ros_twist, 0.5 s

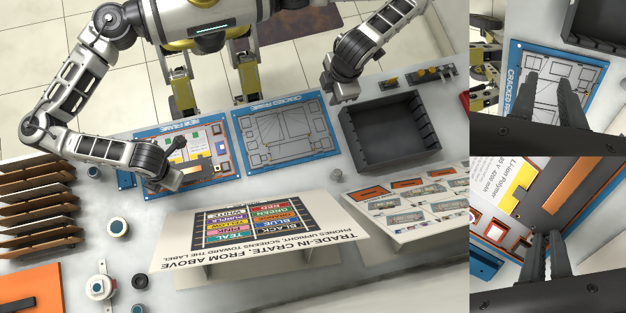R 403 -203 26, 0 0 -100, 63 77 0, 8. L 310 255 111, 0 0 -100, 100 -1 0, 25. Base. Camera 668 -67 989, -29 5 -96, 25 97 -2

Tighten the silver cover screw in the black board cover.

right_twist: {linear: {x: 0.000, y: 0.000, z: 0.000}, angular: {x: 0.00, y: 0.00, z: -1.40}}
right_gripper: {position: 0.007}
left_twist: {linear: {x: 0.000, y: 0.000, z: 0.000}, angular: {x: 0.00, y: 0.00, z: 0.00}}
left_gripper: {position: 0.025}
cmd_vel: {linear: {x: 0.000, y: 0.000}, angular: {z: 0.000}}
